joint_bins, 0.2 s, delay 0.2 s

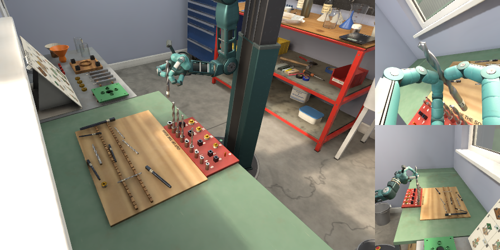R joints -14 -15 121 119 -62 55, 370 266 261, 53 85 -2, 42 -28 -86, 6, tips 0 -7 136, 18 10 136, -6 3 137. Torso joints 631. Base. Camera 508 1084 657, -20 -78 -60, -97 24 1

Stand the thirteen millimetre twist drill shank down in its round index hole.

126 130 95 140 112 98 0 128 128 128 128 128 128 128 128 128 128 128 128 128
